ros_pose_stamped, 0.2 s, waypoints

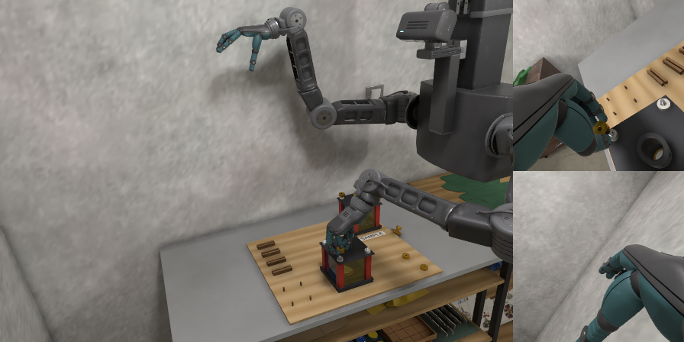R 666 -286 709, 59 -6 -80, 80 -7 59, 96, tips 15 -12 123, 21 106 124, 4 106 125, -13 107 122. L 512 79 166, 0 0 -100, -100 0 0, 17, tips 15 -29 124, 23 -61 125, 6 -61 125, -10 -43 56. Base. Camera 970 881 830, -25 -88 -39, -94 31 -10
right_pose: {position: {x: 0.6660, y: -0.2860, z: 0.7091}, orientation: {x: 0.699, y: 0.643, z: 0.209, w: 0.232}}
right_gripper: {position: 0.0960}
right_thumb: {thumb_x: 0.0149, thumb_y: -0.0120, thumb_z: 0.1231}
right_index: {index_x: 0.0211, index_y: 0.1057, index_z: 0.1242}
right_middle: {middle_x: 0.0039, middle_y: 0.1063, middle_z: 0.1253}
right_ring: {ring_x: -0.0126, ring_y: 0.1067, ring_z: 0.1216}
left_pose: {position: {x: 0.5120, y: 0.0788, z: 0.1656}, orientation: {x: -0.706, y: 0.708, z: 0.001, w: 0.002}}
left_gripper: {position: 0.0168}
left_thumb: {thumb_x: 0.0153, thumb_y: -0.0293, thumb_z: 0.1241}
left_index: {index_x: 0.0234, index_y: -0.0610, index_z: 0.1252}
left_middle: {middle_x: 0.0058, middle_y: -0.0613, middle_z: 0.1252}
left_ring: {ring_x: -0.0099, ring_y: -0.0431, ring_z: 0.0558}
base: {forward: 0.0000, left: 0.0000, turn_left: 0.000}

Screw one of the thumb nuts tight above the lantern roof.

right_pose: {position: {x: 0.6661, y: -0.2861, z: 0.7092}, orientation: {x: 0.699, y: 0.643, z: 0.209, w: 0.232}}
left_pose: {position: {x: 0.5128, y: 0.0776, z: 0.1606}, orientation: {x: -0.706, y: 0.708, z: 0.001, w: 0.002}}
left_gripper: {position: 0.0018}
left_thumb: {thumb_x: 0.0168, thumb_y: -0.0464, thumb_z: 0.1191}
left_index: {index_x: 0.0219, index_y: -0.0520, index_z: 0.1224}
left_middle: {middle_x: 0.0062, middle_y: -0.0539, middle_z: 0.1214}
left_ring: {ring_x: -0.0099, ring_y: -0.0432, ring_z: 0.0558}
base: {forward: 0.0001, left: 0.0000, turn_left: 0.000}
